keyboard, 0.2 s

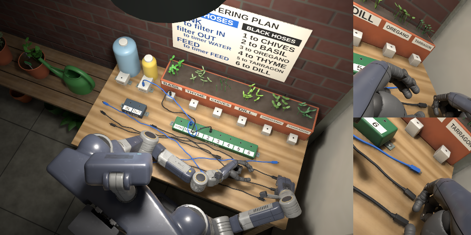R 436 1495 330, -1 100 0, 28 0 96, 10, tips 17 29 106, 18 65 108, 6 43 74, -10 40 66, -22 39 60. L 298 1409 376, 90 33 -29, -31 -1 -95, 28, tips 15 -25 124, 24 -68 125, 6 -69 125, -10 -40 66, -21 -39 60. Base. Camera 2372, -1 91 42, 100 2 0

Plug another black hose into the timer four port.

R> f9 w1 l1 L> r1
